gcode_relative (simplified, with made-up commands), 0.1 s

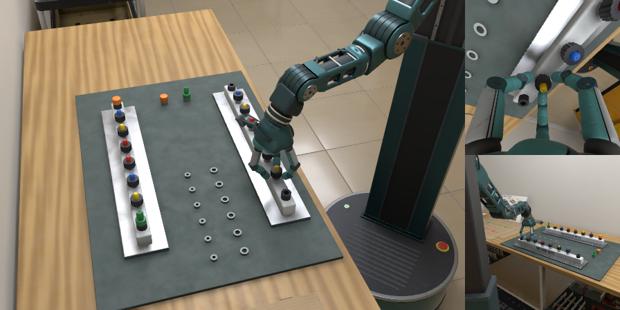R 562 -211 941, -9 7 -99, -82 56 12, 35, tips 0 -26 152, 22 13 152, -22 13 152. Base. Camera 1406 199 1804, -64 -40 -66, -54 84 0

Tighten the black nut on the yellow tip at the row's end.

G91 G1 X0.0 Y0.0 Z0.0 A0.1 B-0.2 C-0.4 S33.1
M100 (thumb) 0.0 1.9 0.0
M100 (index) -1.7 -0.7 0.0
M100 (middle) 1.2 -0.9 0.0
